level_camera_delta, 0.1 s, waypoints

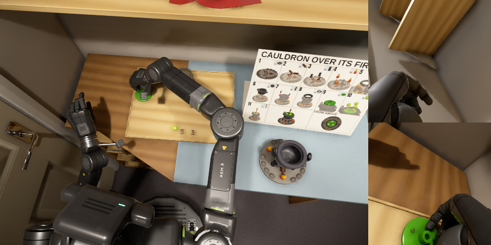R -211 897 503, 0 100 0, -92 0 39, 16, tips 15 24 124, 15 68 125, 6 43 75, -10 40 66, -21 39 59. L -389 774 406, -25 24 94, 9 97 -23, 22, tips 15 -21 124, 15 -72 125, 7 -43 74, -10 -40 66, -22 -39 60. Base. Camera 927, -4 93 37, 100 4 0

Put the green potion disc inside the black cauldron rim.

R500500500500501500492t500506500i500494500m500500500r500500500l500500500 L499500500499500501501t500499500i500500500m500500500r500500499l501500499 B500500500
